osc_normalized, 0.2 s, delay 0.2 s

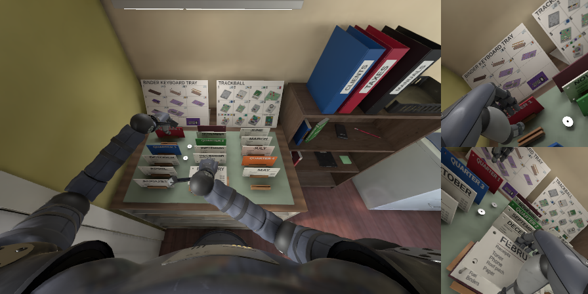R 404 61 108, 5 -5 -100, 100 0 5, 88, tips 15 -7 124, 21 95 125, 4 96 125, -13 95 121, -27 91 109. L 619 255 175, 17 -1 -99, -99 1 -17, 20, tips 15 -29 125, 21 -65 125, 4 -64 125, -13 -65 122, -27 -67 110. Base. Head 0 54. Camera 122 0 716, 58 0 -81, 0 -100 0

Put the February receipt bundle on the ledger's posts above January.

[0.002, 0.001, -0.045, 0.000, 0.000, 0.000, -0.52, 0.000, 0.000, 0.000, 0.000, 0.000, 0.000, 0.000, 0.000, 0.000, 0.000, 0.000, 0.000, 0.000, 0.000, 0.000, 0.000, 0.000, 0.000, 0.000, 0.000, 0.000, 0.58, 0.000, 0.000, 0.000, 0.000, 0.000, 0.000, 0.000, 0.000, 0.000, 0.000, 0.000, 0.000, 0.000, 0.000, 0.000, 0.000, 0.000, 0.000, 0.000, 0.000]
